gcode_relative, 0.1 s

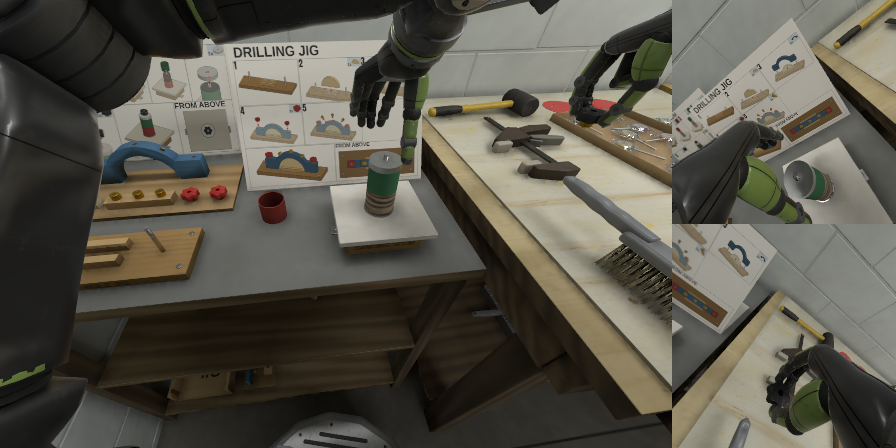R 543 -333 169, -1 -1 -100, 98 22 -1, 27, tips 14 25 125, 24 67 126, 6 66 125, -10 43 55, -22 42 50. L 481 -30 142, 1 0 -100, -94 -35 -1, 96, tips 15 12 123, 21 -106 124, 4 -106 125, -13 -107 122, -28 -104 102. Base. Head 7 45. Camera 103 8 320, 71 9 -70, 12 -99 0

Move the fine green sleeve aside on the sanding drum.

T1 G91 G1 X-0.2 Y0.8 Z0.6 A0.0 B0.0 C0.0 S12.0
T2 G91 G1 X0.0 Y0.0 Z0.0 A0.0 B0.0 C-0.2 S96.0
